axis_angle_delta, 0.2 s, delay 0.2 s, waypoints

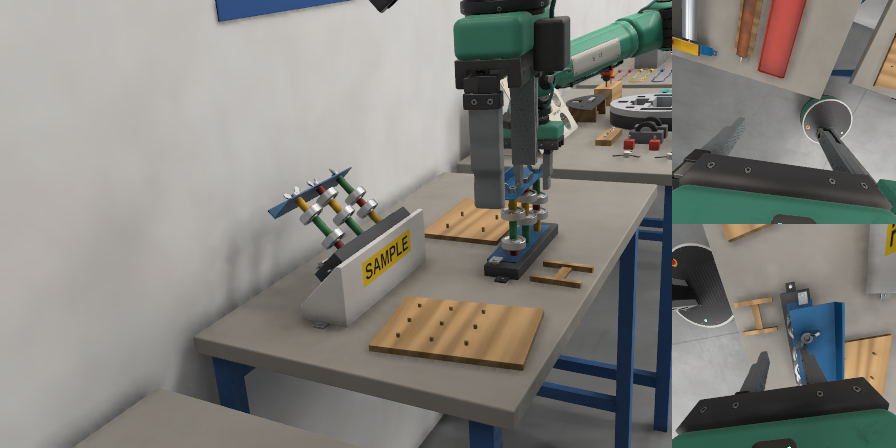R 545 -288 181, 0 0 -100, 99 -12 0, 44. L 392 579 453, 0 0 -100, 0 -100 0, 110. Base. Camera 264 1134 611, 43 -84 -32, -90 -43 -10

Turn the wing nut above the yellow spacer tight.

right position: 0.2 3.8 0.0; rotation: 0.15 0.98 0.14 0.2; gripper: 4.4
left position: -0.1 0.1 0.0; rotation: 0.20 -0.98 0.07 0.1
base: 0.0 0.0 0.0
